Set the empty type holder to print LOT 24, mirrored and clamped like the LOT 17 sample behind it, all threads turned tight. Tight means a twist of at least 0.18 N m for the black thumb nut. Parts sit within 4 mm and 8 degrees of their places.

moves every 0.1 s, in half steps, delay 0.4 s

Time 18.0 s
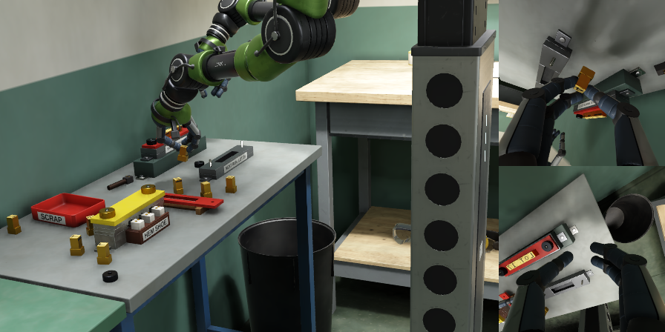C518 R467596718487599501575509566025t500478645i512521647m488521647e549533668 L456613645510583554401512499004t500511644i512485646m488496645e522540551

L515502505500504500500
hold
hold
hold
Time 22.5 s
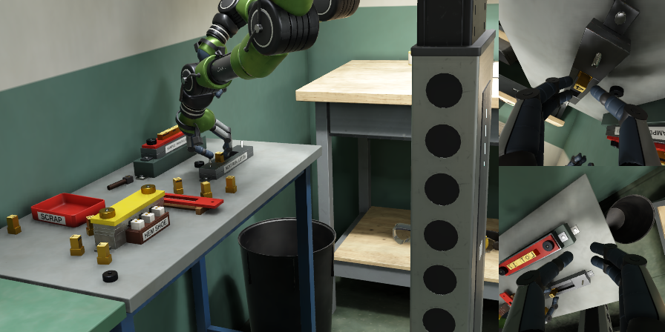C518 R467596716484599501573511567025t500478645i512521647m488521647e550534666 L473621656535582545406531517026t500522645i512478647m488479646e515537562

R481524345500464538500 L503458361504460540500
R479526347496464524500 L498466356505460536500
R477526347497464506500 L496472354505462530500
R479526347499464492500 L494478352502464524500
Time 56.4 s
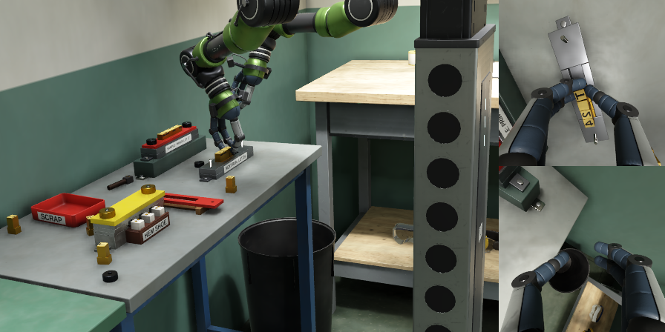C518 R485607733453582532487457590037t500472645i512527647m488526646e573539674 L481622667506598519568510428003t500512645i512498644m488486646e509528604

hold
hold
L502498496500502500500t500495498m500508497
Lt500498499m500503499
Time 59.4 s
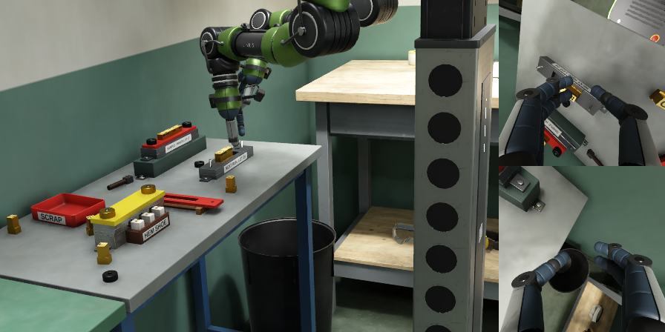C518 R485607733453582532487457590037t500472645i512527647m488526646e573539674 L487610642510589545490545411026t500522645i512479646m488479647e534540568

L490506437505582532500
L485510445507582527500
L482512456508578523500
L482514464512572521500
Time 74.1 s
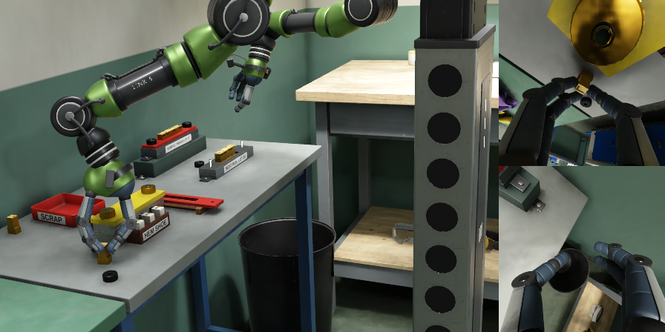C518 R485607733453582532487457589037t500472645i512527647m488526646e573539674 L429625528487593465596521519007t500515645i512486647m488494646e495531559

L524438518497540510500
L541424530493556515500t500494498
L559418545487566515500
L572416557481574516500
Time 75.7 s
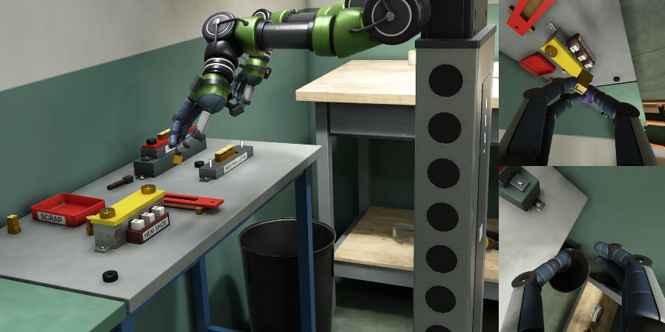C518 R485607733453582532487457589037t500472645i512527647m488526646e573539674 L464590566442580485538510408003t500512645i512486647m488497645e565534553

L551488630491586471500
L545494634493588471500
L537500639493588473500
L532506646494588476500
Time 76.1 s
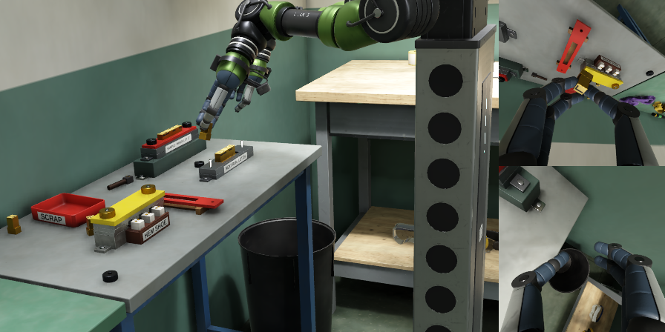C518 R485607733453582532487457589037t500472645i512527647m488526646e573539674 L475585586450587505490499401003t500512645i512486647m488497645e562531537

L524514650496588480500
L519522655496588484500
L513530657499586490500
L507538658504584496500
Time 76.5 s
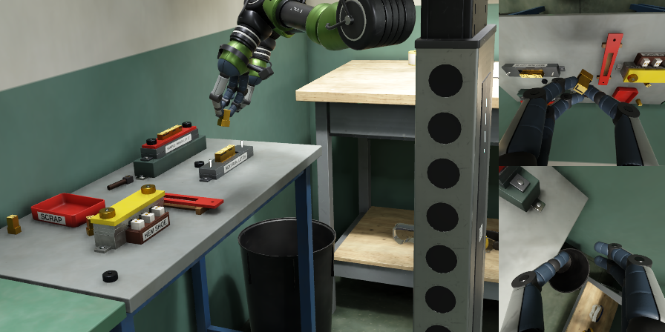C518 R485607733453582532487457589037t500472645i512527647m488526646e573539674 L483584609472594520443501418003t500512645i512486647m488497645e552534537

L503548654506580499500
L498558651510574503500
L496568643511562505500
L492580631511544507500
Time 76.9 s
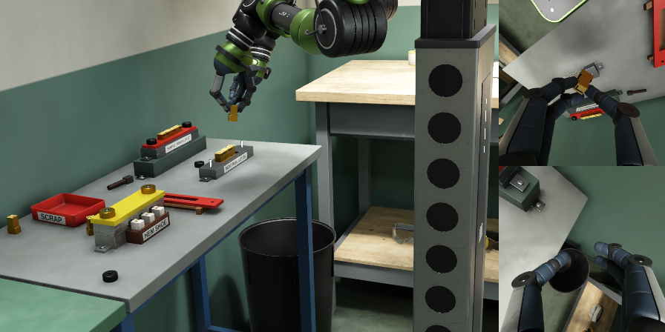C518 R485607733453582532487457589037t500472645i512527647m488526646e573539674 L486588636492596526410505456003t500512645i512486647m488497645e543538549

L492592609507526505500
L494602583
L497588553
L498556526
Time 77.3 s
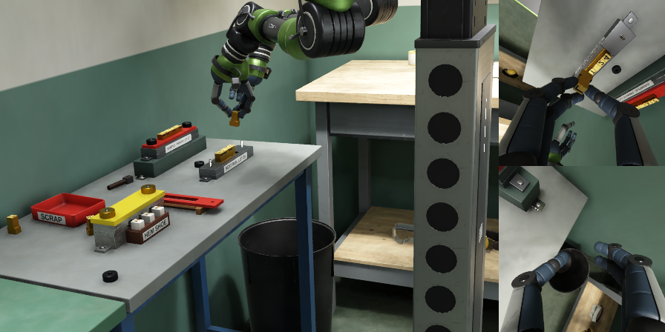C518 R485607733453582532487457589037t500472645i512527647m488526646e573539674 L486599661503595531400504496003t500512645i512486647m488497645e536540563

L499524508502500500500
hold
hold
hold
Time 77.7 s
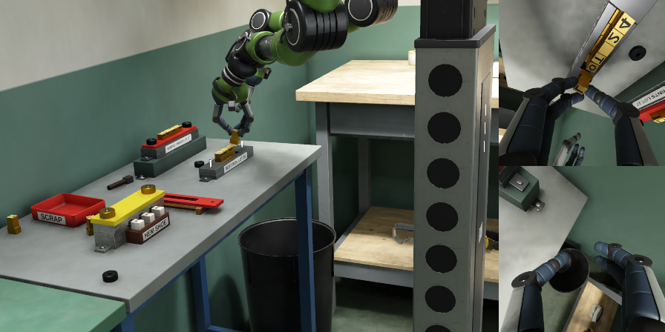C518 R485607733453582532487457590037t500472645i512527647m488526646e573539674 L485614675504595532400503504003t500512645i512486647m488497645e531539577

hold
hold
L500500498
L497504494500496498500
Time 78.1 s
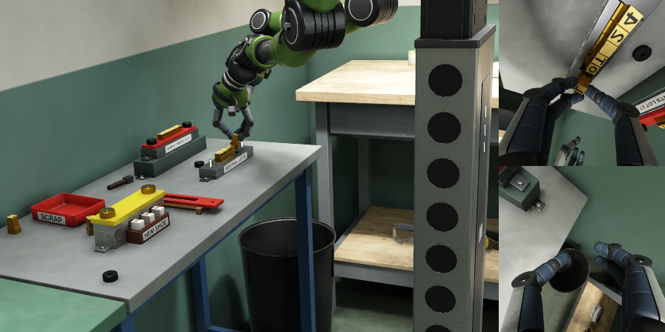C518 R485607733453582532487457590037t500472645i512527647m488526646e573539674 L485616676504594533400503505003t500512645i512486647m488497645e530539579

L495506492498494496500
L495508490498494496500
L497510492498496496500
L500510496
L502508498i500511496
L502504498
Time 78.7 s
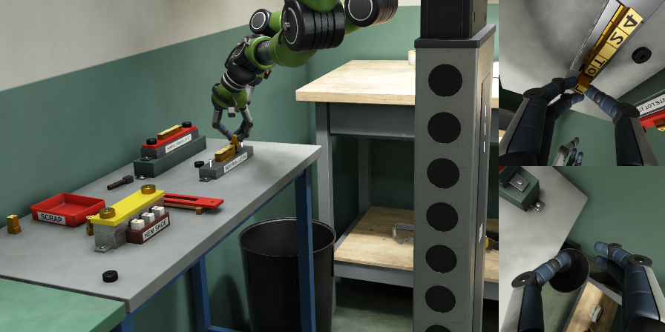C518 R485607733453582532487457590037t500472645i512527647m488526646e573539674 L484617675505595532400504503003t500512645i512486647m488497645e530539579

L500506496499500494500
L496508498499500486500
L492510499496500480500
L492510501494500478500
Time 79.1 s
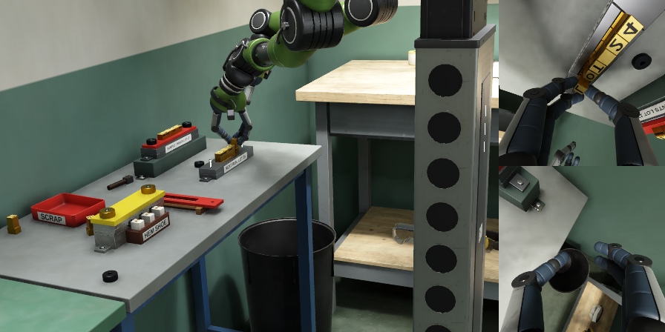C518 R485607733453582532487457590037t500472645i512527647m488526646e573539674 L484619675506595531400506501003t500512645i512486647m488497645e529539580

L492510501494502478500
L494510501494502484500
L496510500497504490500
L500508498
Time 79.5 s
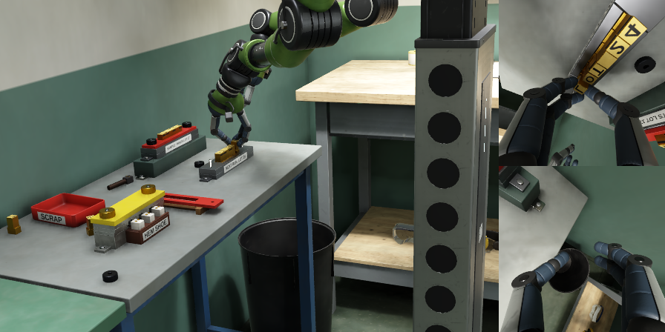C518 R485607733453582532487457590037t500472645i512527647m488526646e573539674 L483620674512595531401512501003t500512645i512486647m488497645e528539582

hold
L502498498
hold
L502498498500498502500
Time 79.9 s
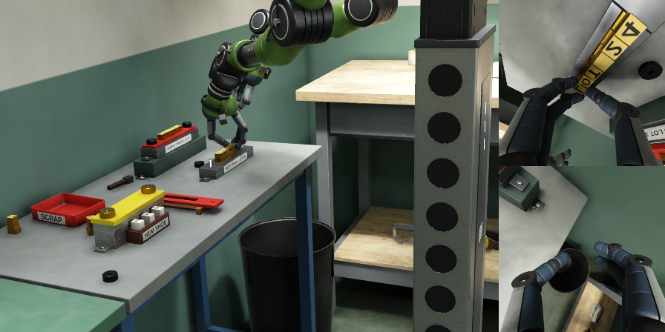C518 R485607733453582532487457590037t500472645i512527647m488526646e573539674 L482622675521594527402522502003t500512645i512486647m488497645e525537587

hold
hold
L502498498500500500500
Lt500497499i500506497m500500501
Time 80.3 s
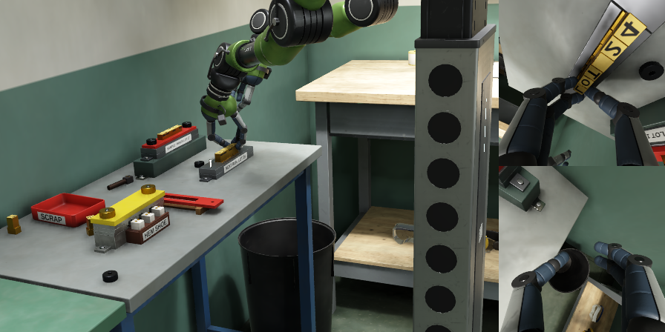C518 R485607733453582532487457590037t500472645i512527647m488526646e573539674 L482623675522594527403523502003t500512645i512486647m488497645e524537587

L500498498t500499500i500501500m500501500
Lt500501500i500499500m500499500
Lt500503500i500498500m500497500
Lt500504500i500497500m500495500
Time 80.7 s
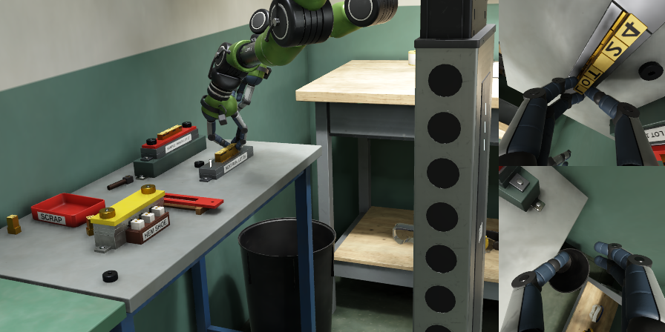C518 R485607733453582532487457590037t500472645i512527647m488526646e573539674 L482622675522594527402522502003t500512645i512486647m488497645e525537587

Lt500508500i500493500m500488501
Li500493500m500486501
Li500497500m500488501
hold
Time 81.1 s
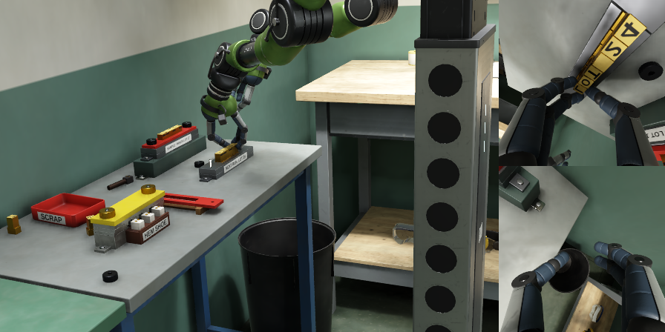C518 R485607733453582532487457590037t500472645i512527647m488526646e573539674 L482622675522594527403522502006t500514645i512484647m488496645e524537587

Lm500496501
hold
Lt500501500
L502492498m500499500
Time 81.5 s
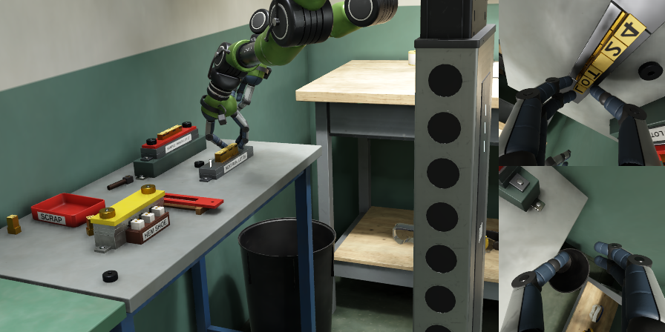C518 R485607733453582532487457590037t500472645i512527647m488526646e573539674 L482622675522594527403522502023t500521645i512478647m488483646e524537587

L502484498
L494476480500496500500
L478472442500490502500
L465474403501478508500t500508500i500492500m500492500
L456480376504462518500t500514500i500486500m500486500
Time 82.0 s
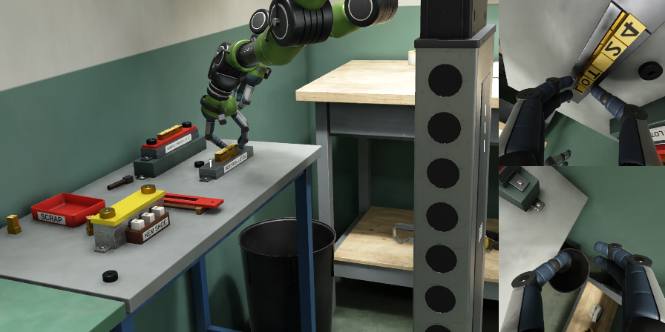C518 R485607733453582532487457590037t500472645i512527647m488526646e573539674 L482622675522594527403522502026t500522645i512479647m488479647e524537587

L455486362506450524500
L454492356511440527500t500507500
L454494356508438523500
L454498358504436516500
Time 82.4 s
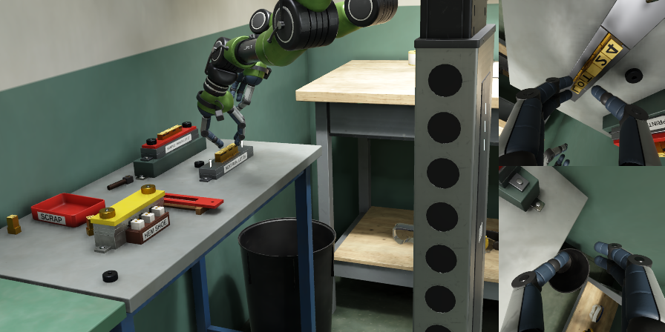C518 R485607733453582532487457590037t500472645i512527647m488526646e573539674 L479618668519594528402521496030t500524645i512477647m488477647e527539580

L452500358494438503500
L452502360483438490500
L453502362474438478500
L455506366465438471500
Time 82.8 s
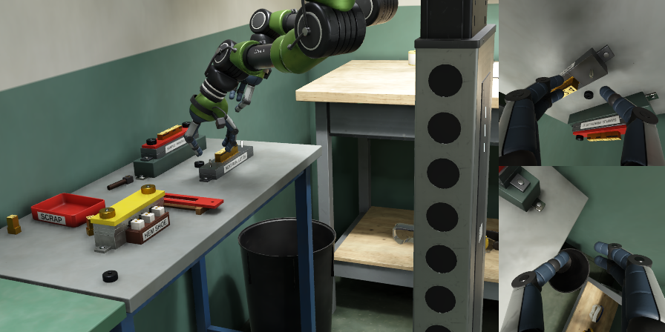C518 R485607733453582532487457589037t500472645i512527647m488526646e573539674 L471616644496594535406509466053t500536645i512465647m488465647e538540562

L455510370463440469500
L458518375465442473500
L468520397472452481500
L482514435483470490500
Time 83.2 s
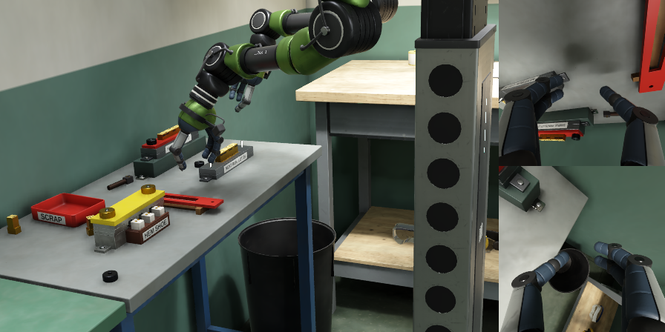C518 R485607733453582532487457590037t500472645i512527647m488526646e573539674 L462616620488596525425508435054t500536645i512465647m488465647e542540559

L493506471489486495500
hold
hold
L500498500500500500500
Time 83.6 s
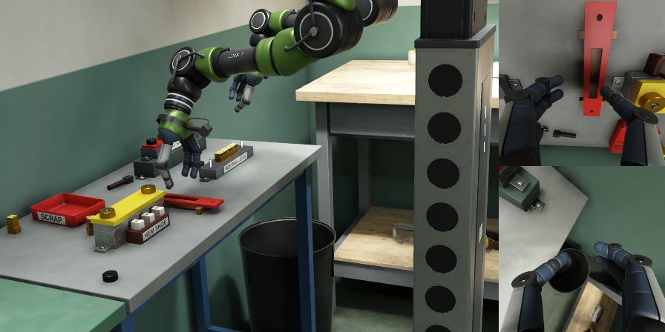C518 R485607733453582532487457590037t500472645i512527647m488526646e573539674 L455619599498600505451503413054t500536645i512465647m488465647e535540566

L500500500
L500516502
L500532504t500498500i500502500m500502500
L500540504t500496500i500503500m500503500
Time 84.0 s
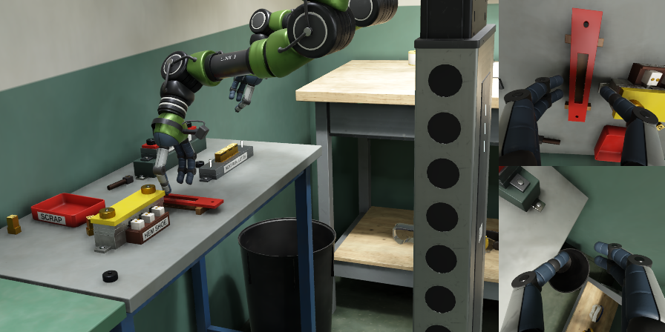C518 R485607733453582532487457589037t500472645i512527647m488526646e573539674 L454620595500600500457500410054t500536645i512465647m488465647e533540568

L500538502t500498500
L502528500t500491500i500510500m500510500
L502520500t500498500i500502500m500502500
Lt500493499i500505499m500505499
